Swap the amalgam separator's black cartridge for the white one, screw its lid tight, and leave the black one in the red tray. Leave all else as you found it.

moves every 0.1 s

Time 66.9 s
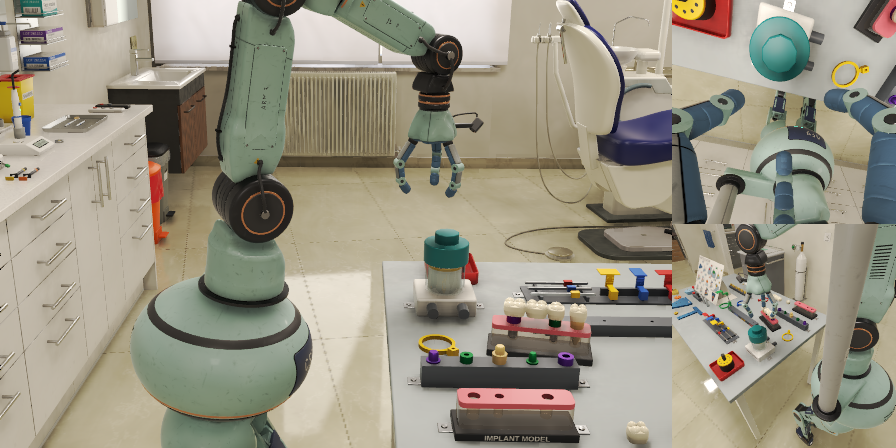C518 R545603620500600500471500404079t500453646i542524646m459524646e473509585

hold
hold
hold
hold
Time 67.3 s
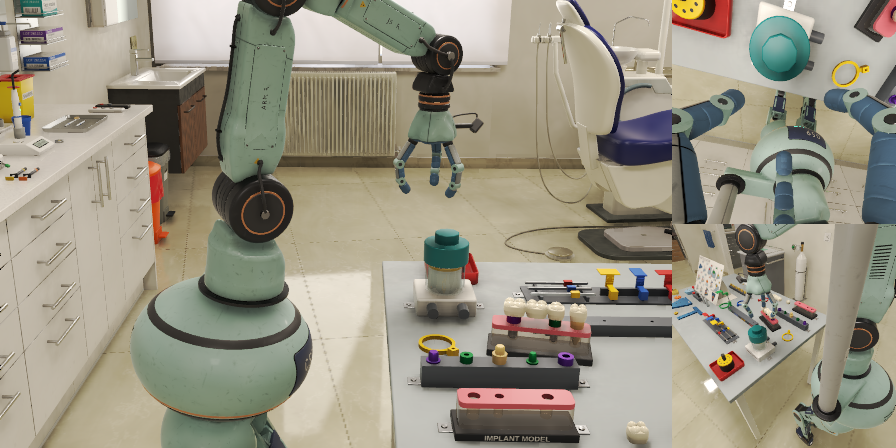C518 R545604620500600500471500404079t500453646i542524646m459524646e473509585

hold
hold
hold
hold
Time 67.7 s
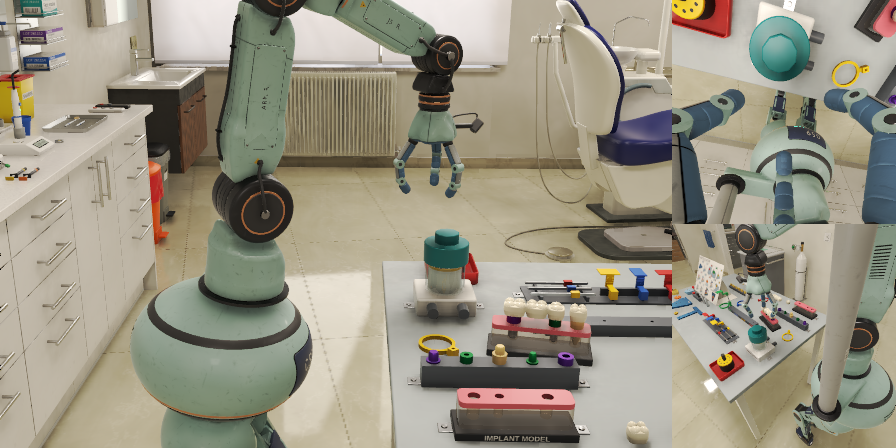C518 R545604620499600500471500404079t500453646i542524646m459524646e473509585

done
